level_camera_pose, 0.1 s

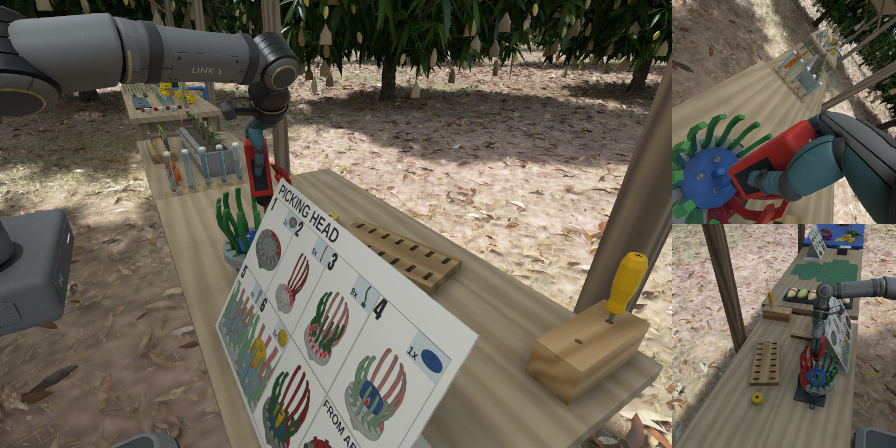R -147 223 681, 2 100 0, -45 1 89, 33, tips 25 15 104, 18 63 105, 4 59 105. Base. Camera 479, 0 46 89, 100 0 0
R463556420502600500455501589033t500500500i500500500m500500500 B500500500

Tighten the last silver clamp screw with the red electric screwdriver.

R463555420502600500453501588018t496538485i500479494m500484493
